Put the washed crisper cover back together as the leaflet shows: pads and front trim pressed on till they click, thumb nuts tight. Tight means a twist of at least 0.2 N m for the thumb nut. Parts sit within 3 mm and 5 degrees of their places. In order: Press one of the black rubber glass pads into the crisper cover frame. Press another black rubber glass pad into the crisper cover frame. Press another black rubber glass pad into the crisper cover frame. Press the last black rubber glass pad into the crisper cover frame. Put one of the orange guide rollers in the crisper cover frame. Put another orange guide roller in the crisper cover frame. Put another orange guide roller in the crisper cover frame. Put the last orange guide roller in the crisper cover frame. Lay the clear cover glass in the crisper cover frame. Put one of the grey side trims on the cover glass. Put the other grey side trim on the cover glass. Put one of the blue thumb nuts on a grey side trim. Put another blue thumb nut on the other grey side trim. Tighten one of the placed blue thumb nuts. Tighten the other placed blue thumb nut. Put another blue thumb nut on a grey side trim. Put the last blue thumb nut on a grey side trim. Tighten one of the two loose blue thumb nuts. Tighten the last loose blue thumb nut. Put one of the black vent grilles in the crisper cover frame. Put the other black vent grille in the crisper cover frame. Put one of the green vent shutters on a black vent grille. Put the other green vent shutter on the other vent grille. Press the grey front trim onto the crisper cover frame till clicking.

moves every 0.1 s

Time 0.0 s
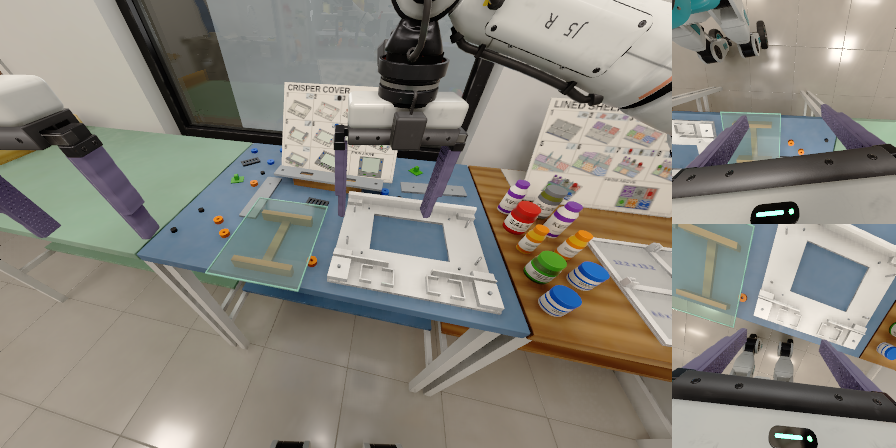C545 R520564320500600500600500498128e587518294 L421556302500600500400500502128e378493240

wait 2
L499500500500499500500
L497499499500498499500
L496498498501497498500
L495499497501497498500e496504491
L493499497501496498500e496503490
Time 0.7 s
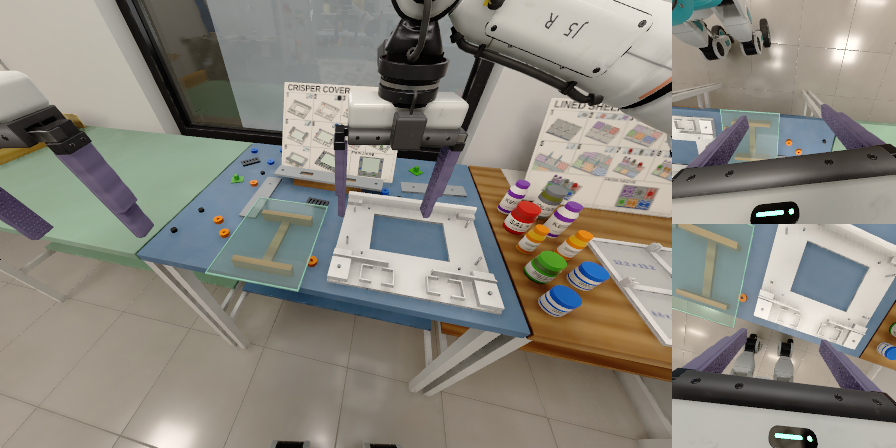C545 R520564320500600500600500498128e587518294 L419555301502600501400502498128e376495238

L493498496501494497500e494506489
L492498495501494496500e493509488
L492499495501494495500e492511487
L493499495501493495500e491512486
L493500494501492494500e491515486
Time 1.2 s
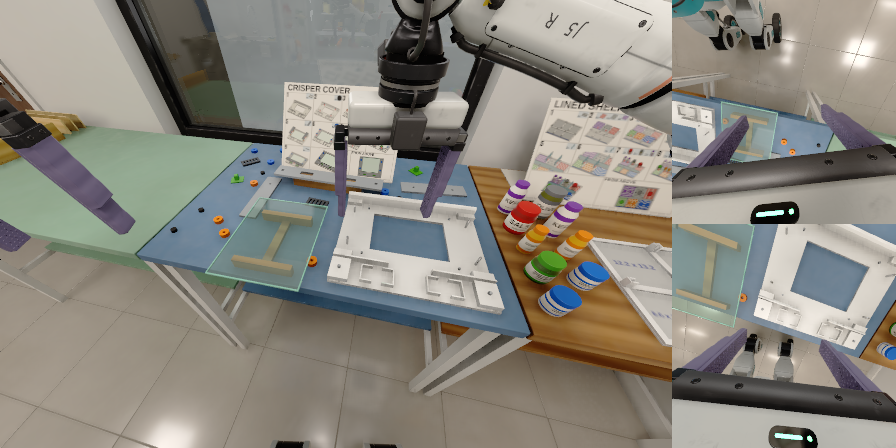C545 R520564320500600500600500498128e587518294 L415555299509599504401510488128e372500231

L494501494501492493500e491517486
L496502494501493492500e491519487
L499503494501494492500e491521489
L501503495500494491500e491523492
L504504496500495491500e492525495
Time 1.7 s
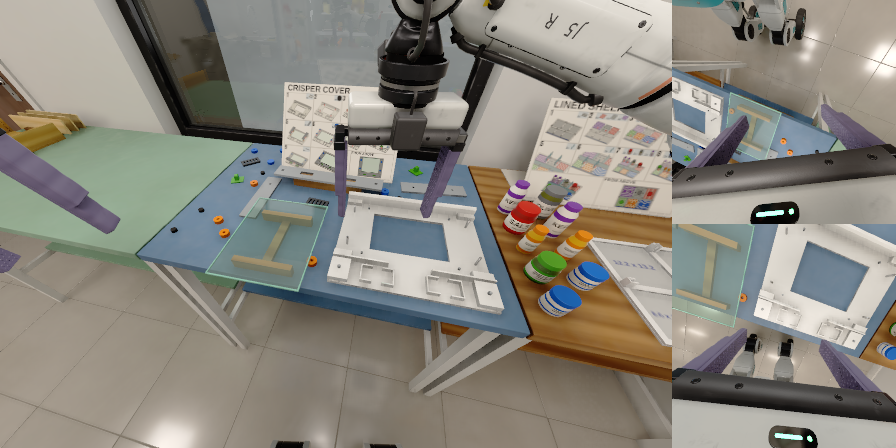C545 R520564320500600500600500498128e587518294 L413556296523597508406525475128e366512224

L507504496500496491500
L511504497499498490500
L514503498499499490500e494527505
L517503499499500491500e495528510
L520502500499502491500e496526514
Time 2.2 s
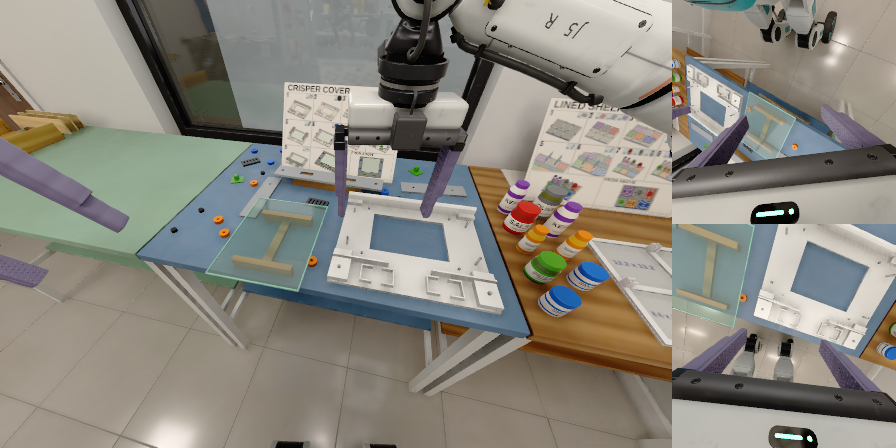C545 R520564320500600500600500498128e587518294 L420558294543590509415543470128e363527226

L523501500498503492500e498524519
L525499500498505493500e500521523
L527498500499506494500e501519525
Re499499500 L528496499499507496500e503513527
L528496498499507498500e504507529
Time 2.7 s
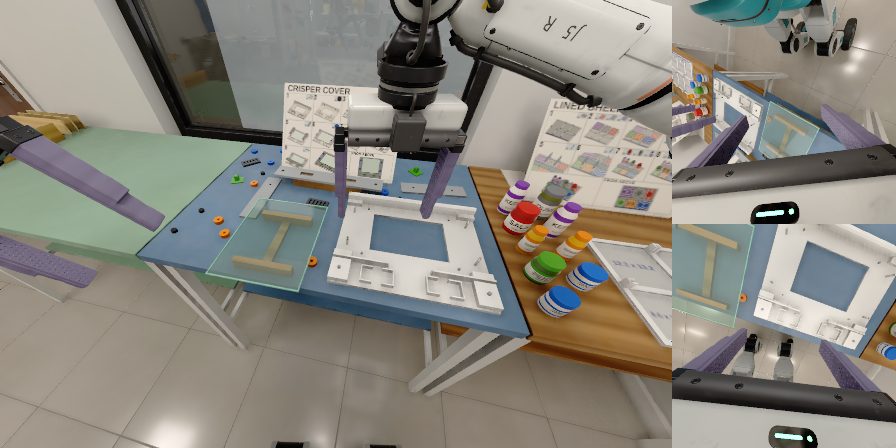C545 R520564320500600500600500498128e587518294 L434558294554584502418552477128e363538238

L529494497499508499500e506504532
Re500501500 L528494496499509501500e508498531
L525494495500508503500e508494529
Re500500500 L523494495500508504500e510490527
L521495494500508505500e511485525
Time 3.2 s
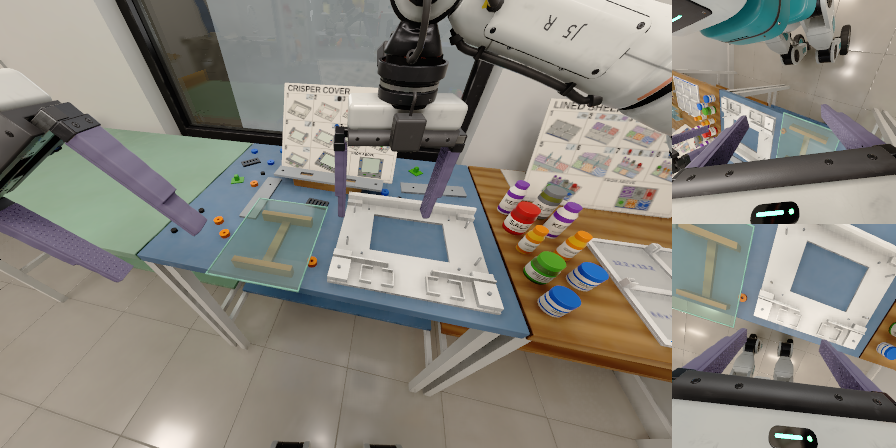C545 R520564320500600500600500498128e587518294 L448554292550586492413549489128e368537255

L518495494501507507500e511482523
L515495493502506508500e512481521
L513496493502505509500e512478518
L510497494502504510500e512476515
L507498495502503510500e512476512
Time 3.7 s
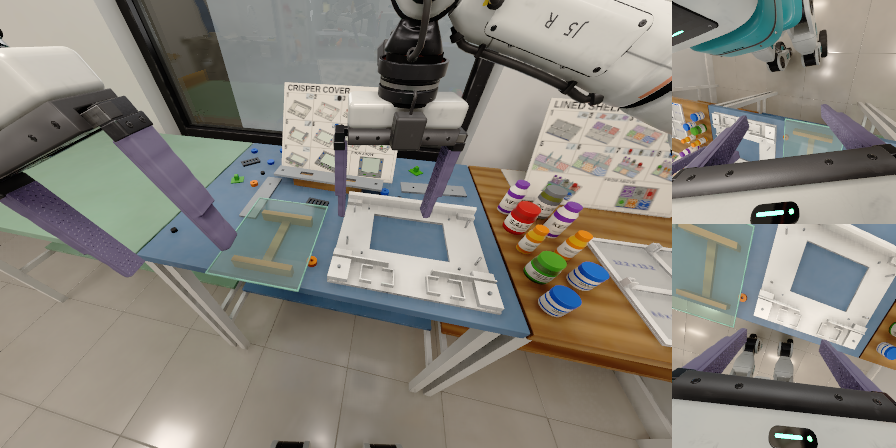C545 R520564320500600500600500498128e587518294 L456552288533594490406533500128e375525266

L505498495502502510500e512477510
L503498496503501510500e512475507
L502498497503501509500e511476504
L500498498503501509500e510478502
L499498498503500508500e510480501
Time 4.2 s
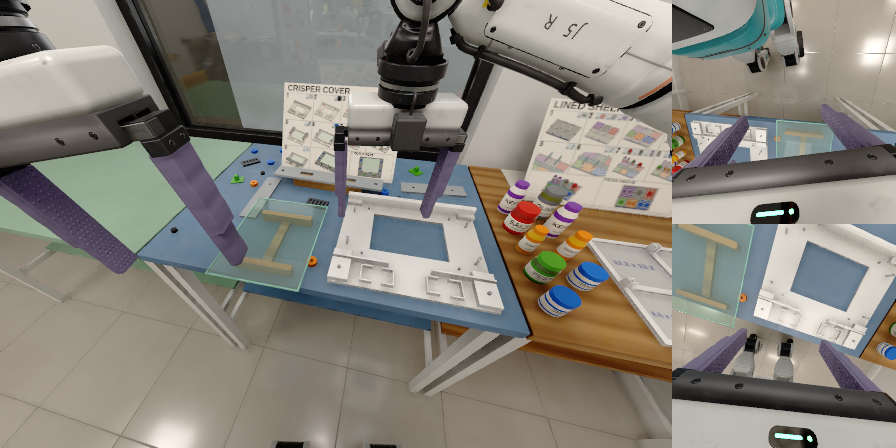C545 R520564320500600500600500498128e587518294 L458551286515599495401515504128e381512270

L499498499502499508500e509481500
L498499499502499507500
L498499499502499506500e506487499
L498499500502499504500
L498499500502500503500
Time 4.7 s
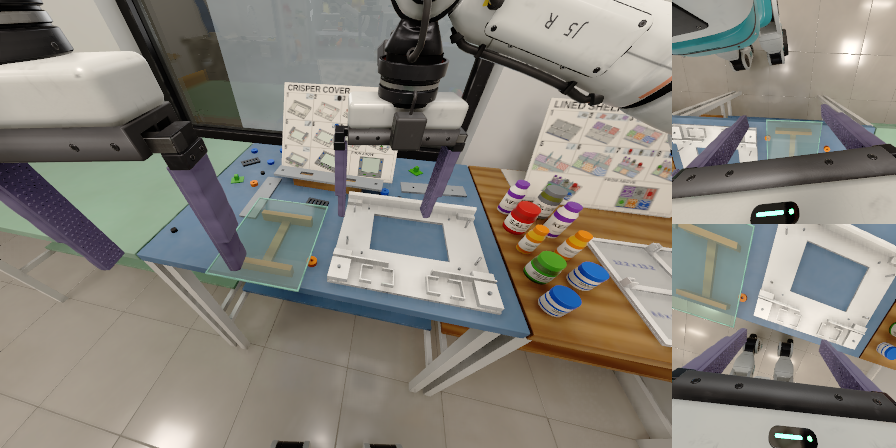C545 R520564320500600500600500498128e587518294 L457550286502600499400502502128e385504270

L499499500501500502500e503494498
L500499500
hold
hold
hold
R500497500e500497500 L500497500e501496500
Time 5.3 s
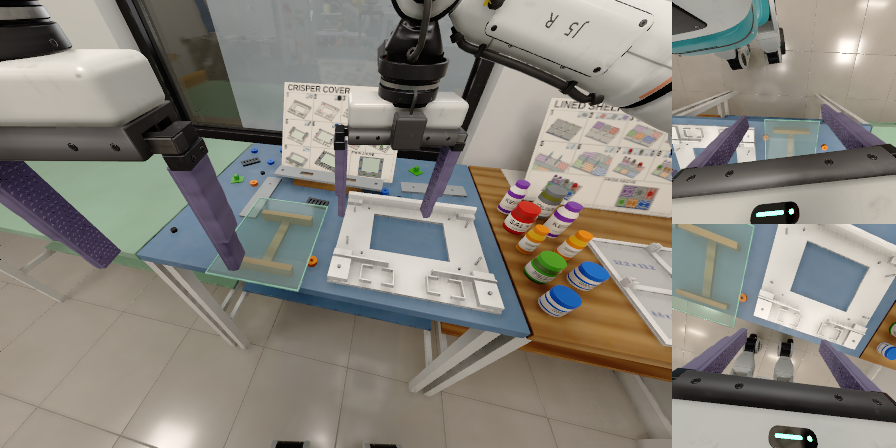C545 R520564320500600500600500498128e587518294 L457550286501600500400501502128e386502269

R500490500e500490500 L500490500e501489500
R500483500e500484500 L500484500e501482500
R500483500e500483500 L500483500e501482500
R500488500e500487500 L500488500e501487501
L500495500
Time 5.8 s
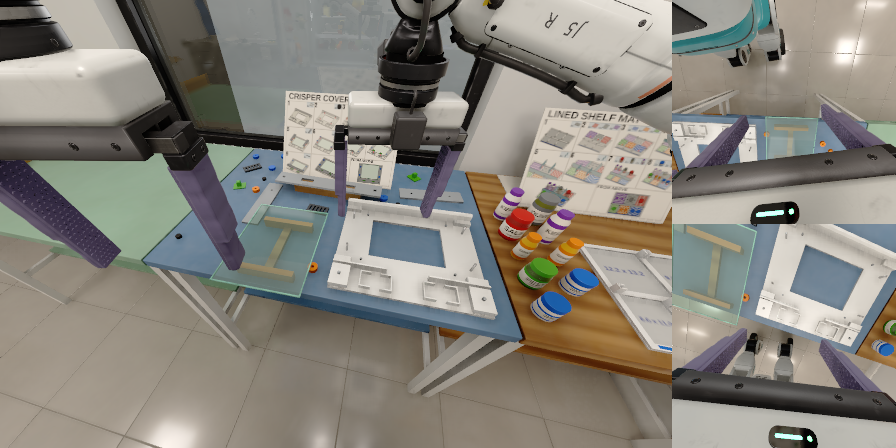C545 R520564320500600500600500498128e587518294 L457550286500600500400500502128e386502269

hold
hold
hold
hold
L500500500500500501500 B505500497
B517500490
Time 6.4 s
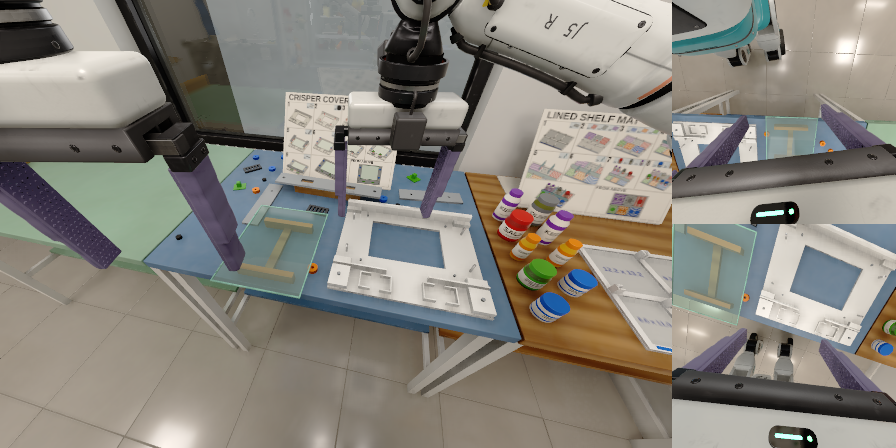C545 R520564321500600500600500498128e587518294 L457550286500600500400500502128e386502270

L500500502500500500500 B531500482
B544499475
B553498470
B558498467
R501500500 B558498467
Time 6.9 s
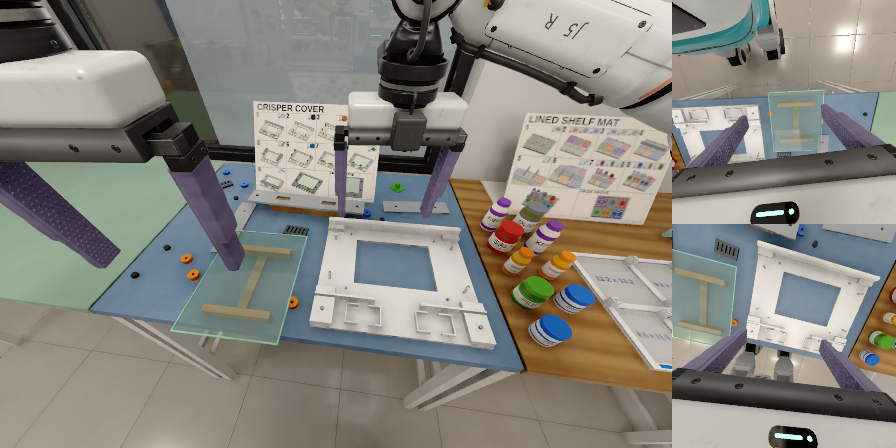C545 R520564320500600500600500498128e587518294 L456550286500600500400500502128e386502269

B553499469
B545499474
B533499481
B519499489
hold
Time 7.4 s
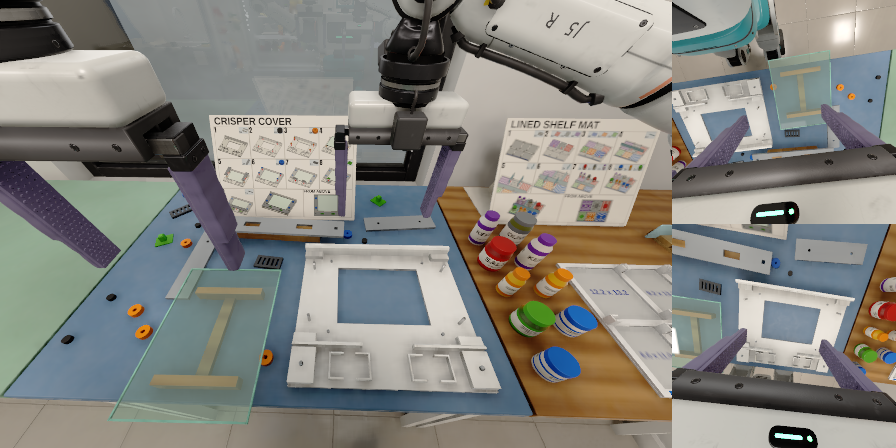C546 R520564320500600500600500498128e587518293 L456550286500600499400500502128e386502268

hold
hold
hold
hold
hold
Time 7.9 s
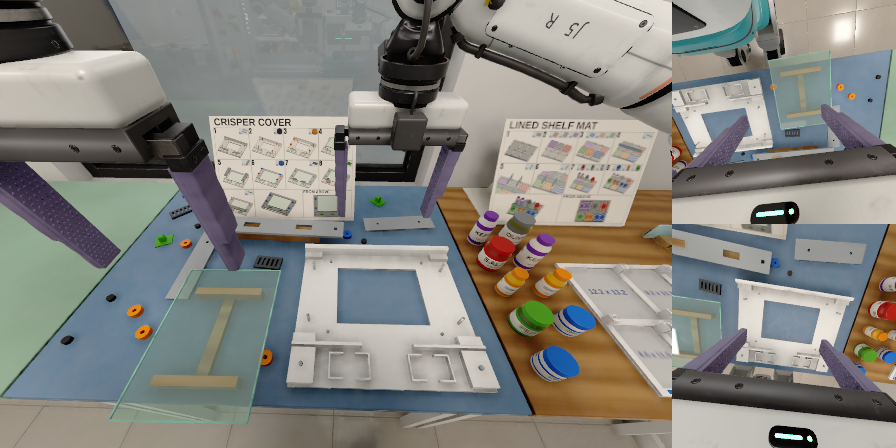C545 R520564320500600500600500498128e587518293 L456550286500600500400500502128e386502269

hold
R500507505500503500460e500497499
R500516512500506500460e500497499
R501525520500509500460e498504502
R500532526500512500460
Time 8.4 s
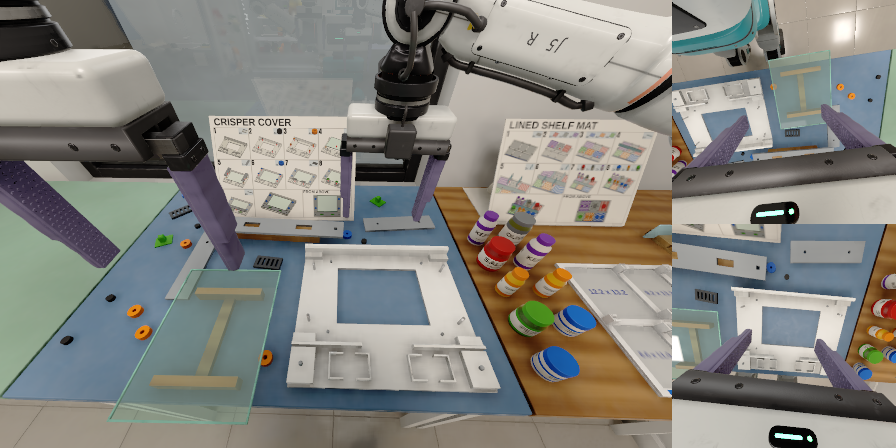C545 R520570325500600500599500490100e587518294 L456550286500600500400500502128e386502269

R500536528500514500460
R500537529501514500460
R500538530501514500470
R501538530501515500500
R501538530501515500500
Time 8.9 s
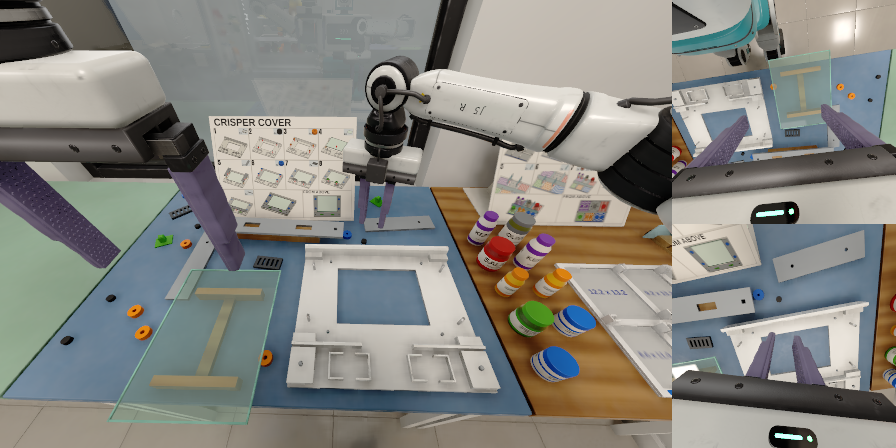C545 R521591341500600499593499463031e581528298 L456550286500600500400500502128e386502269

R500538529501514500500
R499536528501513501500
R500534525501512501500
R500527517501508500500
R500519509501504500500
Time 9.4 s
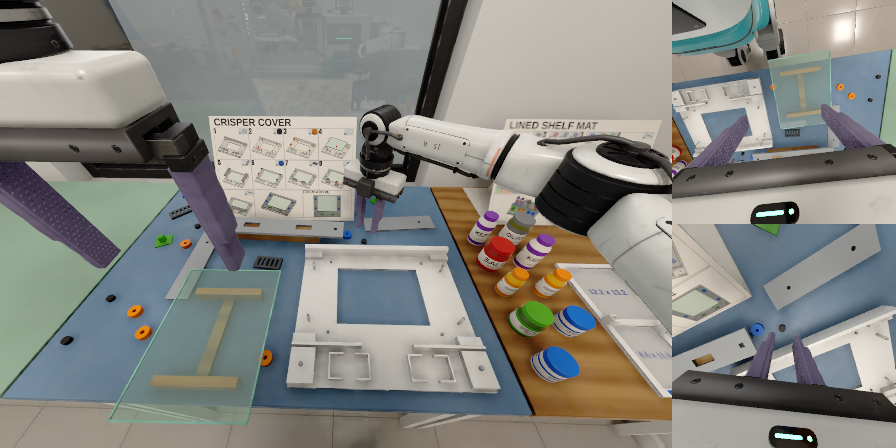C545 R521610355500600499582499443031e572538300 L456550286500600500400500502128e386502269

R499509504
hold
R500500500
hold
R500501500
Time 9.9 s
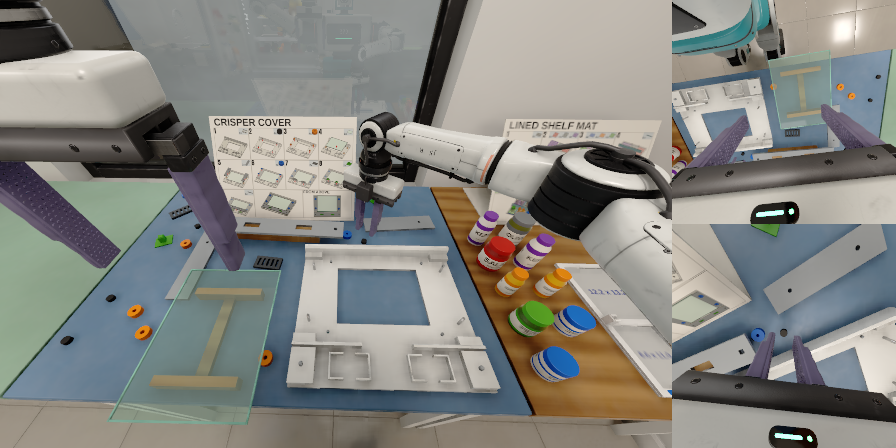C545 R521612356500600500582500442031e571539300 L456550286500600500400500502128e386502269

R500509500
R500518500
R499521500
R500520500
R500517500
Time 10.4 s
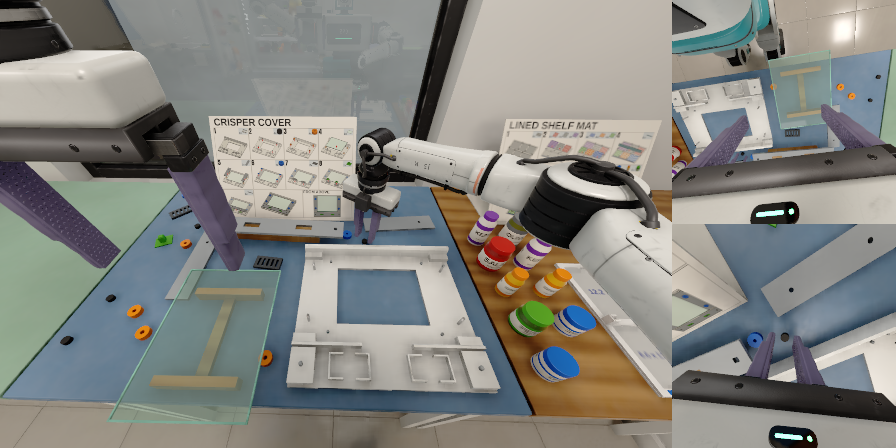C545 R521621356500600500582500442031e570543300 L456550286500600500400500502128e386502269

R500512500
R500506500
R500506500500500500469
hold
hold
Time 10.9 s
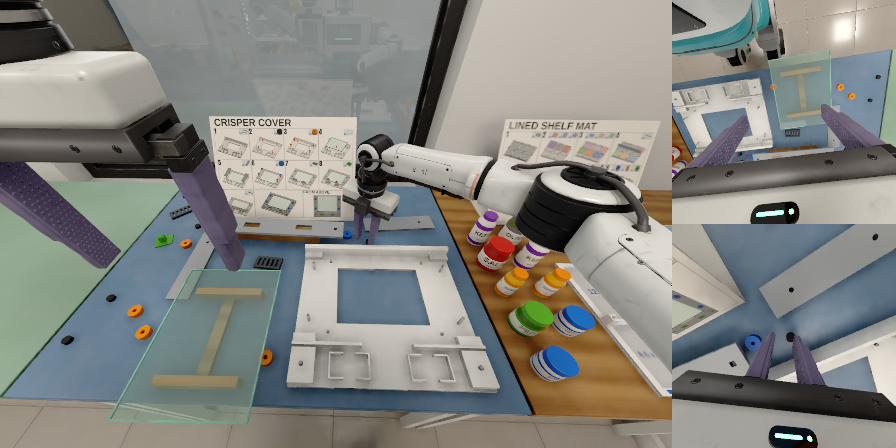C545 R521623356500600500582500442032e570545300 L457550286500600500400500502128e386502269

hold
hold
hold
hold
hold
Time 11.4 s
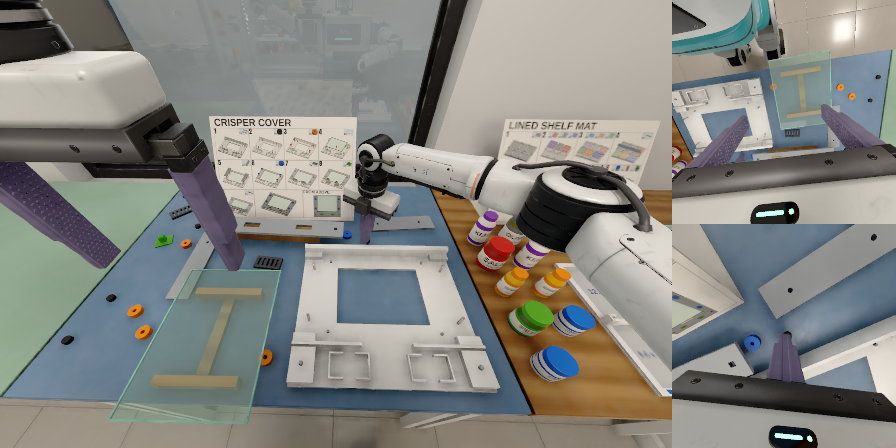C545 R521622356500600500581500442000e570544300 L456550286500600500400500502128e386502269

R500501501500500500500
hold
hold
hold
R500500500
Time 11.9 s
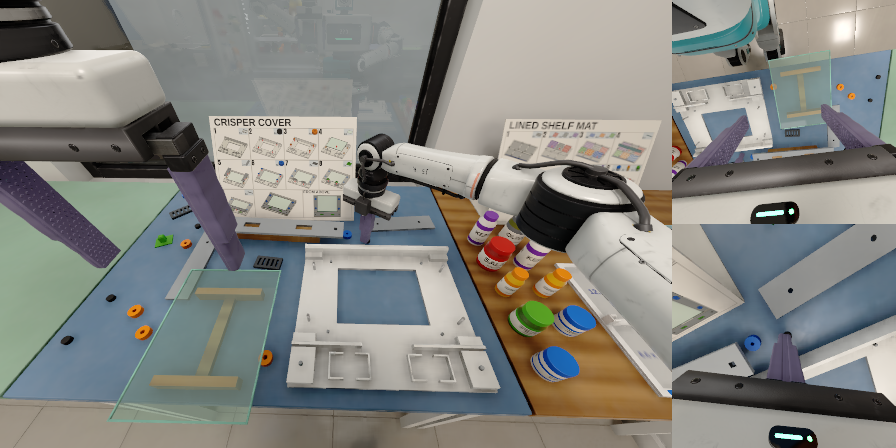C545 R521622356501600500581500442000e570544300 L456550286500600500400500502128e386502269

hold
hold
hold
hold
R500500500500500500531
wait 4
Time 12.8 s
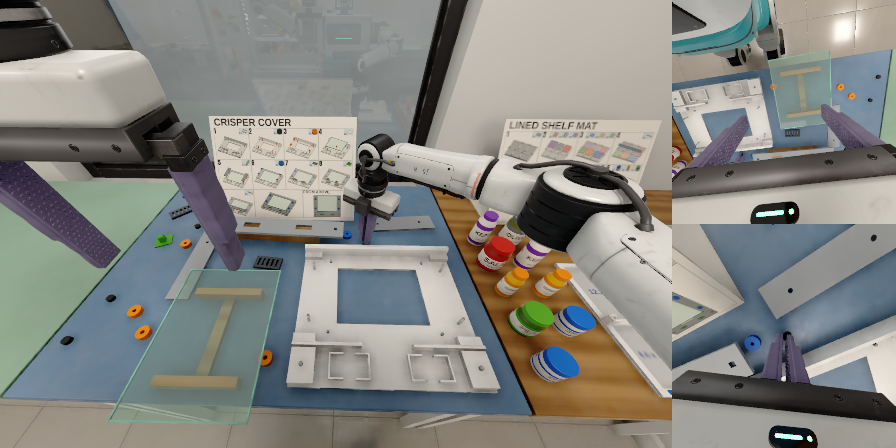C545 R521622356500600500581500442017e570544300 L456550286500600500400500502128e386502269

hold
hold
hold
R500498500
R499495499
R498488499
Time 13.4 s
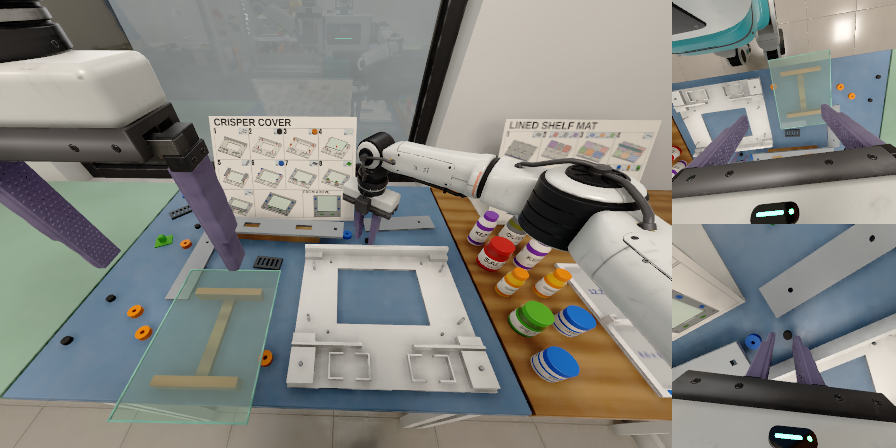C545 R521621355500600500581500442031e570544300 L456550286500600500400500502128e386502269

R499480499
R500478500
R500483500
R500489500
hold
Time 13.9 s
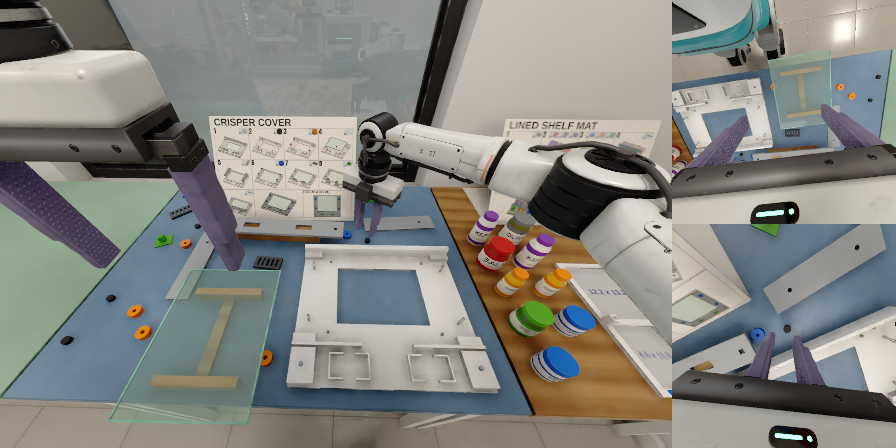C545 R521612355500600500581500442031e571539300 L456550286500600500400500502128e386502269

hold
hold
R505500501
R509500503
R507500502
